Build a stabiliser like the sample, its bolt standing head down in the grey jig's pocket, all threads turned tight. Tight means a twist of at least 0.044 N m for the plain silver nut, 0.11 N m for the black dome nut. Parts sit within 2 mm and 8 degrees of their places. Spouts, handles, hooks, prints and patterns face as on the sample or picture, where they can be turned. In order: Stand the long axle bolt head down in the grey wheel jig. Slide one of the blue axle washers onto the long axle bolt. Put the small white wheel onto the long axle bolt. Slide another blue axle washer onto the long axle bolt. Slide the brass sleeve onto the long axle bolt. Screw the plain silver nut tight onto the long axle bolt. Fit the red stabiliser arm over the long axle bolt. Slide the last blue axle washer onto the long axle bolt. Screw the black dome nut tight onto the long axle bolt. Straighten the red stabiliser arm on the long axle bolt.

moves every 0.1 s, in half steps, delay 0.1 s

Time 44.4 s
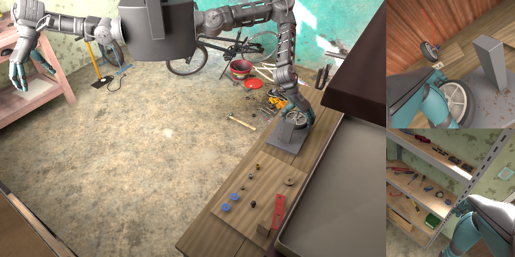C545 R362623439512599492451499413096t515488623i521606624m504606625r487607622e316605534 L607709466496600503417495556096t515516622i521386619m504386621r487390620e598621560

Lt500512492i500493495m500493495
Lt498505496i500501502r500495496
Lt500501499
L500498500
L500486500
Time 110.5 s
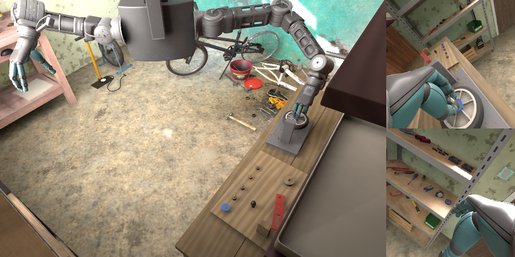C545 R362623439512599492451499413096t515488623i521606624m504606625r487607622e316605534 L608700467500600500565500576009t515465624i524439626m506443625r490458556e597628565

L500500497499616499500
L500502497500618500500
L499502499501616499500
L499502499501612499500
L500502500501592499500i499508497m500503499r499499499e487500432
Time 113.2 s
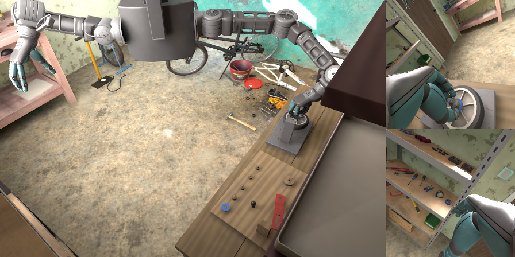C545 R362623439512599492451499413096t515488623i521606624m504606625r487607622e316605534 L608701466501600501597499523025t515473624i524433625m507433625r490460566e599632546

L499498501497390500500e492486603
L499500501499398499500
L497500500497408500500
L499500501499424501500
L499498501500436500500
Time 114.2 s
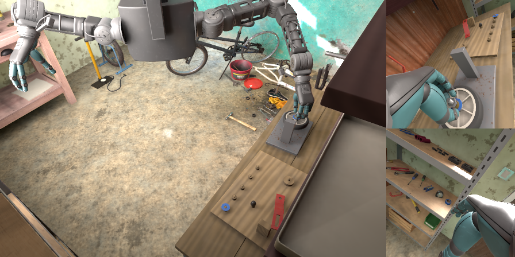C545 R362623439512599492451499413096t515488623i521606624m504606625r487607622e316605534 L608700467500600501480499598025t515473624i524433625m507433625r490460566e594621574

L501500499500438500500e504514490
L501500499499426499500
L500500500499414499500
L499498499500402500500
L499498499500392500500
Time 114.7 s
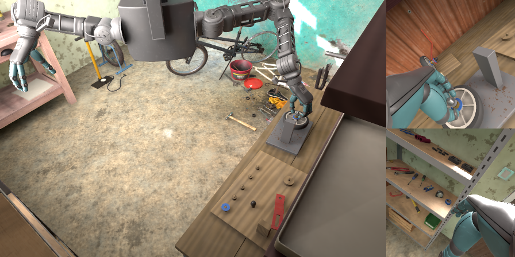C545 R362623439512599492451499413096t515488623i521606624m504606625r487607622e316605534 L608700467500600500425500567025t515473624i524433625m507433625r490460566e596624570

L499500499501386499500
L499502499501386499500
L497502497503404500500
L499502499503430500500
L499502501501458501500
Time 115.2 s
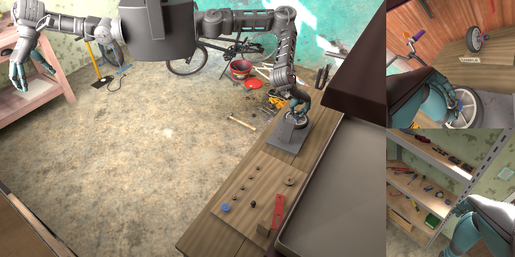C545 R362623439512599492451499413096t515488623i521606624m504606625r487607622e316605534 L607700467500600499403500476025t515473624i524433625m507433625r490460566e599631548

hold
hold
Li500501500m500501500
Lt500492500i500508500m500508500
Lt501496499i499502499m499502499
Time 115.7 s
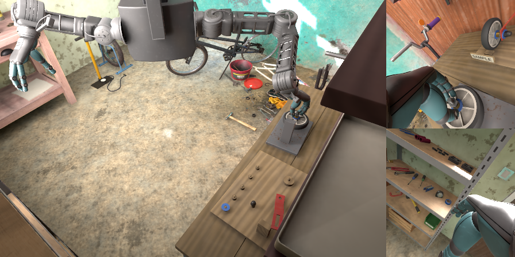C545 R362623439512599492451499413096t515488623i521606624m504606625r487607622e316605534 L607700467500600500409500459024t515473624i524434625m507434625r490460566e598632543

Lt500496500i500505500m500505500
Lt500497500i500505500m500505500
Lt500498501i500504501m500504501
Lt500499500i500499500m500504500
L499500499t501497499i499502499m500501499
Lt501492497i499505498m500502498r500500498
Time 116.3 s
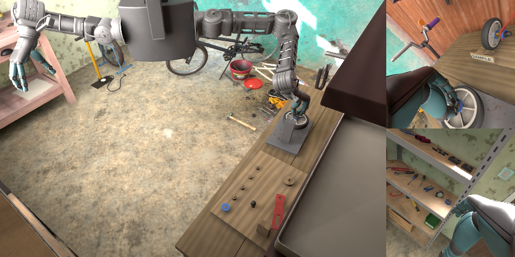C545 R362623439512599492451499413096t515488623i521606624m504606625r487607622e316605534 L607700467500600500409500459013t515468625i524439626m506441626r490460566e598632544

Lt501493498r500500497
Li499506498m500503499
L500500500500512500500r500500497
L500500500500530500500r500500497
L501500501500558500500t501493498
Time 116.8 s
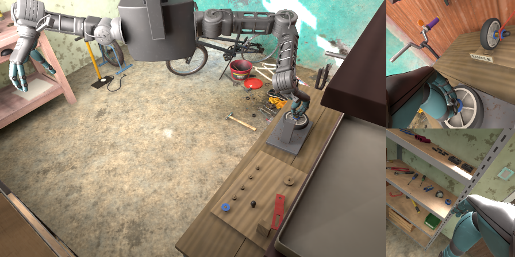C545 R362623439512599492451499413096t515488623i521606624m504606625r487607622e316605534 L607700467500600500408500462011t515466624i524440625m507442625r490460563e598632544

L501500501500588500500r500500497
L503500503500606500500e496472596
L501500501500614500500t500492498i499506499r500499497
L500500500499612501500t500491497i499507498
L500500500499606501500t501490497m499504499e483476570
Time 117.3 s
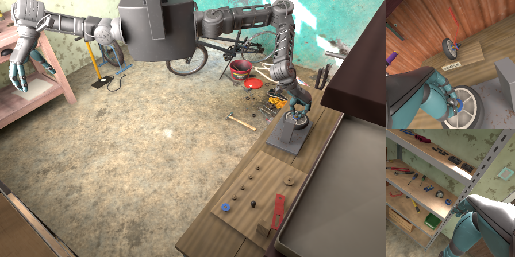C545 R362623439512599492451499413096t515488623i521606624m504606625r487607622e316605534 L608700467500600501408500539011t515466624i524440626m507442625r490459558e598626563

L500500500499596501500m499504498r500499499
L500500500499578501500
L501500501499564501500r500499499
L503500500499558501500
L503500500499556501500
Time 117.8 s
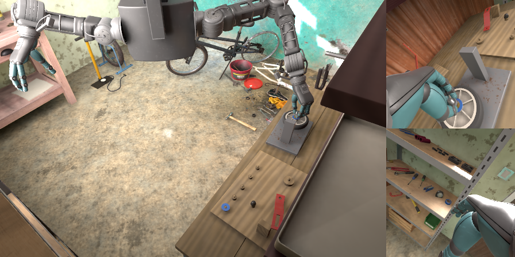C545 R362623439512599492451499413096t515488623i521606624m504606625r487607622e316605534 L607700467500600501464499593010t515466624i524440626m506443624r490458556e595621574

L501500499500558500500
L499500499500560500500m500502499
L499500499499560501500m500501500
L499500499499562501500t501490497m500502499
L499500499500574500500
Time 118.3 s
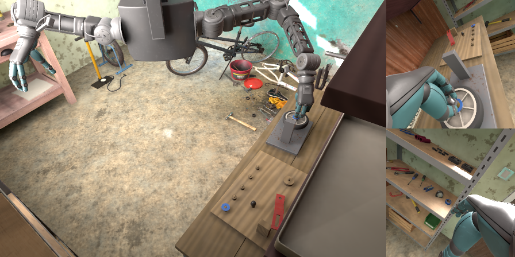C545 R362623439512599492451499413096t515488623i521606624m504606625r487607622e316605534 L608700467500600500516500599010t515466624i524440626m506443624r490457556e595623572

L499500499500586500500i498507498
L500500497500596500500
L500500497499608499500
L500500497497616500500
L500500497500618500500
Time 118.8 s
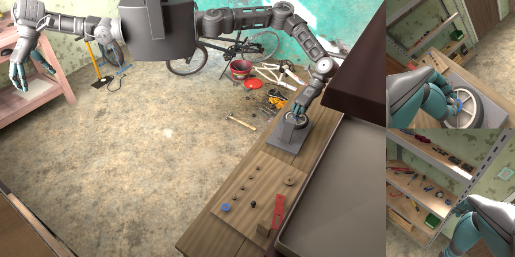C545 R362623439512599492451499413096t515488623i521606624m504606625r487607622e316605534 L608701467500600500583500556010t514466624i523440626m506443624r490457556e598629556

L500502497501616499500
L499502499501614499500
L500500500501598499500e487506424
L500500500501572499500
L501500499501544499500
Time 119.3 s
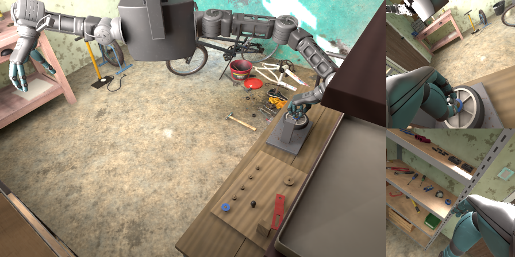C545 R362623439512599492451499413096t515488623i521606624m504606625r487607622e316605534 L608701466499600500591501459010t514466624i523440626m506443624r490457556e596634531

Lt501492498m500501500
L500500500500504497500t501494498i499506498
hold
hold
L501500499500500500500m501500500
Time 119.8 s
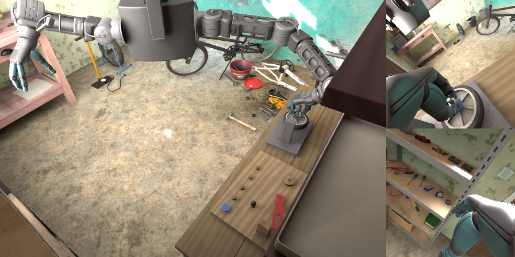C545 R362623439512599492451499413096t515488623i521606624m504606625r487607622e316605534 L608701466500600500582500442010t514466624i523440626m506443625r490457556e595634528

Lt500497499i500502499m501500500
Lt500501500i500499500m500499500
Lt500503500i500497500m499497500
Lt500505500i499496500m499495500
Lt500506500i500494499m500493500r500501503
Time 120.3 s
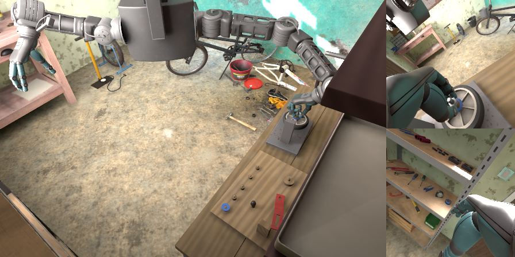C545 R362623439512599492451499413096t515488623i521606624m504606625r487607622e316605534 L608701466500600500582500442013t514468624i524438626m506441625r490457556e595634528

Lt500503500i500496499r500502506
Li500498500r500503507
Lr500501506
L501500501500486500500m500499500r500500504
L501500501500466500500t501500501
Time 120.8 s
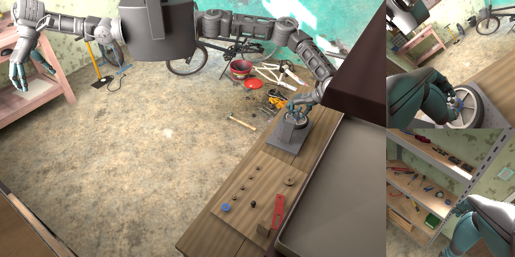C545 R362623439512599492451499413096t515488623i521606624m504606625r487607622e316605534 L608701466500600500582500442024t514472624i523433625m506434625r490460563e595634528

L501500501500438500500
L500500503500410500500r500500501
L501500504500392500500
L501500504500384500500
L500500503500382500500
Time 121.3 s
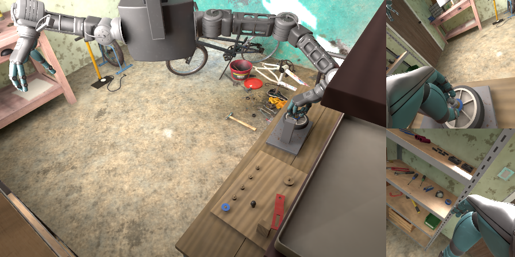C545 R362623439512599492451499413096t515488623i521606624m504606625r487607622e316605534 L608701466501600500600499502024t515472625i523433625m506434625r490460566e598633541

L499498501499382501500e498480612
L499498501499388501500
L499500501499398501500
L499500501499410499500e486476567
L499500501499424499500
